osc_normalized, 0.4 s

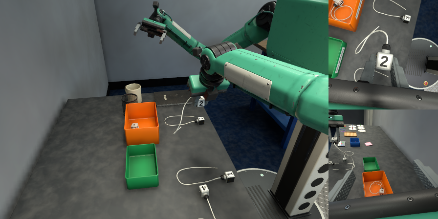R 595 -379 375, 38 91 -20, 90 -31 30, 110. L 487 35 261, 1 -48 -88, -100 -1 0, 26. Camera 722 623 636, -16 -82 -54, -98 20 -2

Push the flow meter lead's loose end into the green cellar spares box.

[0.000, 0.002, 0.001, 0.000, 0.000, 0.000, -1.00, 0.224, 0.140, 0.337, 0.000, -0.013, 0.403, 0.99]
